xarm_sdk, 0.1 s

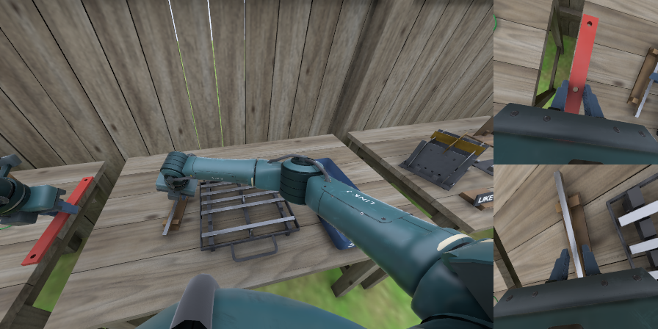R 552 127 45, 36 22 -91, -20 -93 -31, 26. L 480 386 136, 42 -1 -91, -1 -100 0, 28. Base. Head -13 40. Camera 113 -18 522, 75 -17 -64, -22 -98 0
right.set_servo_cartesian([552.4, 127.0, 45.0, -161.3, -17.0, -17.8])
right.set_gripper_position(197)
left.set_servo_cartesian([480.3, 386.3, 136.1, 179.8, -24.7, -0.6])
left.set_gripper_position(213)
base.move(0.0, 0.0, 0.0)
head.move(-12.6, 40.1)

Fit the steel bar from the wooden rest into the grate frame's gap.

right.set_servo_cartesian([553.4, 128.7, 40.8, -161.2, -17.1, -17.8])
left.set_servo_cartesian([480.0, 386.1, 137.6, 179.8, -24.8, -0.6])
left.set_gripper_position(0)
base.move(-0.1, 0.1, 0.0)
